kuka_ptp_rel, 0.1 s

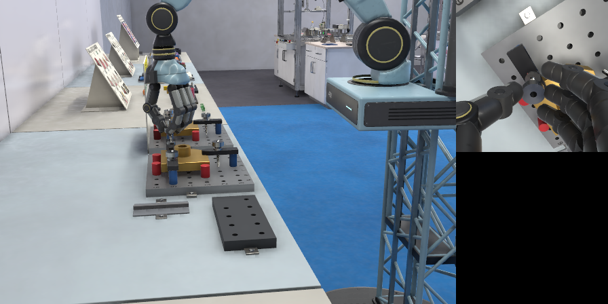R joints 9 29 12 116 -7 38 -144, 627 17 119, -3 2 -100, -88 47 4, 24, tips 0 -23 175, 30 19 177, 0 24 178, -30 18 177. Torso joints 537. Base. Camera 521 1415 427, -4 -96 -27, -100 4 -1

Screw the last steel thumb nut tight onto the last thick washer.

PTP_REL {A1 0.64, A2 0.35, A3 0.47, A4 -0.12, A5 0.24, A6 0.04, A7 -0.96}
GRIP(8.3)
SET_thumb({thumb_x 0.0, thumb_y 2.0, thumb_z -0.9})
SET_middle({middle_x 0.0, middle_y -1.1, middle_z 0.0})
